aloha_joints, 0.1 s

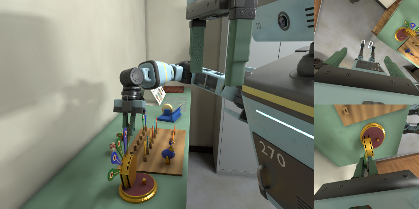R joints 134 71 -111 105 112 -74 -38, 471 -346 205, 13 34 -93, -93 37 1, 13. L joints 150 23 -80 88 -50 114 -103, 365 94 486, 0 0 -100, 0 -100 0, 110. Torso joints 463. Base. Camera 503 379 525, -18 -94 -28, -98 20 -1
[2.618, 0.404, -1.398, 1.535, -0.878, 1.985, -1.796, 1.00, 2.347, 1.239, -1.934, 1.834, 1.949, -1.289, -0.656, 0.12, 0.463, 0.000, 0.000, 0.000]

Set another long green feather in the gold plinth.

[2.618, 0.404, -1.398, 1.535, -0.877, 1.985, -1.796, 1.00, 2.347, 1.240, -1.934, 1.834, 1.949, -1.289, -0.656, 0.24, 0.463, 0.000, 0.000, 0.000]
